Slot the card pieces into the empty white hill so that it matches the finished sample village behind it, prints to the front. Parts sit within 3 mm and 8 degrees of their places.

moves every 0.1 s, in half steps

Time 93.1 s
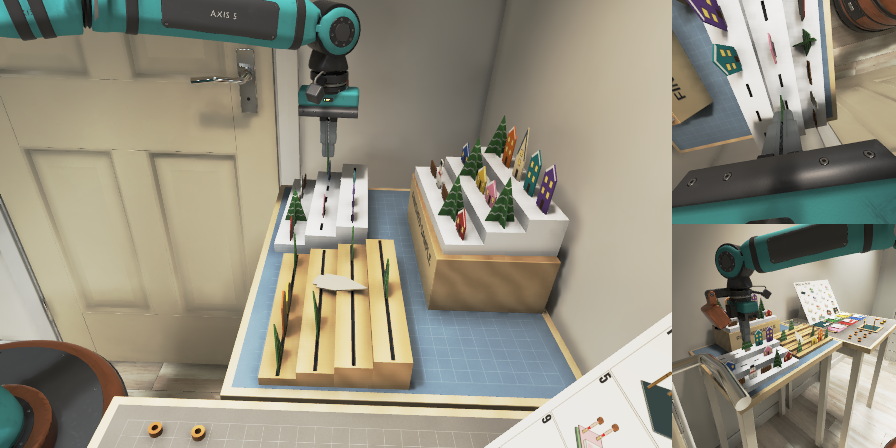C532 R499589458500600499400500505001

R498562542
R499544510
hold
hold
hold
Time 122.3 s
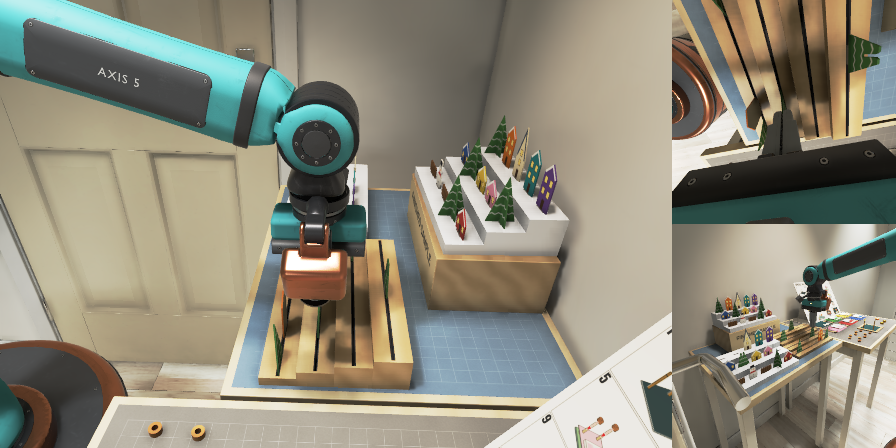C532 R498597363500600500600500498001

R500424570500474500500
R500442610500458500500
R501458634500448500500
R500474645500438500500
R500478646502434500500
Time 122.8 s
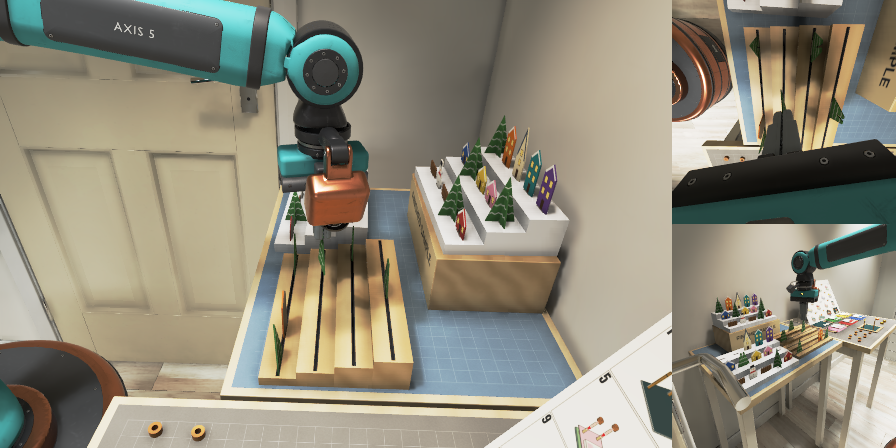C532 R498586384500600499596500526001

R500482645502430501500
R499480643503428499500
R500482641503426499500
R500482640503424499500
R501482642502424501500
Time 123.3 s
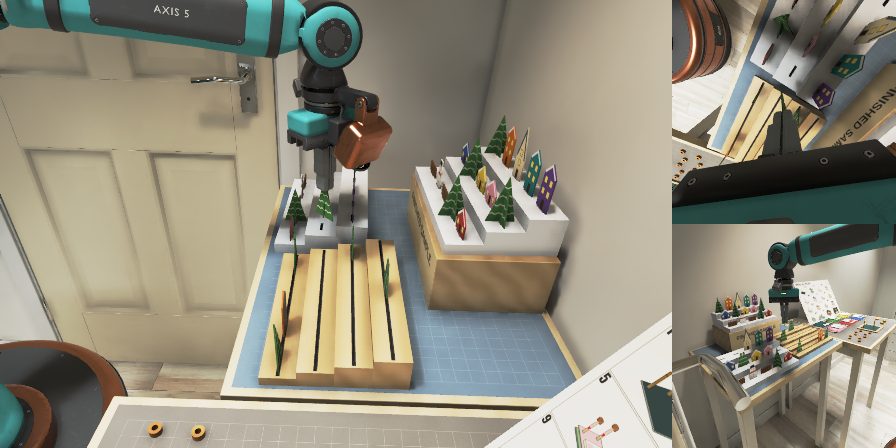C532 R499582411500600499574500567001

R498482643500426500500
R500480645500428500500
R500480646502432499500
R501482647503438501500
R500486643503446501500
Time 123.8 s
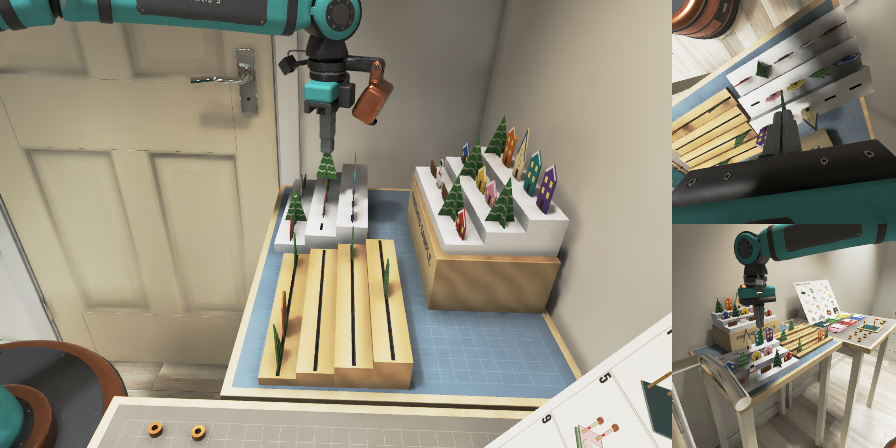C532 R499579441500600499531501595001

R499498618502458499500
R498512586502470500500
R498514545
R500508518
R498500504
